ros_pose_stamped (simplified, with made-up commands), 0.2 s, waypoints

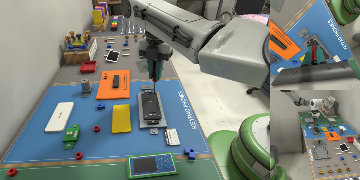R 597 0 906, 0 0 -100, -89 45 0, 15. Base. Camera 660 476 1208, 1 -79 -61, -100 1 -4
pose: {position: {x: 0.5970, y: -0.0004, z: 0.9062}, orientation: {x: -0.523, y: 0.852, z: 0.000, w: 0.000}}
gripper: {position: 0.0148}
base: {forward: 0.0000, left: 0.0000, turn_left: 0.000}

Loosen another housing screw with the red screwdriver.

pose: {position: {x: 0.5973, y: -0.0003, z: 0.9102}, orientation: {x: -0.391, y: 0.920, z: 0.000, w: 0.000}}
gripper: {position: 0.0000}
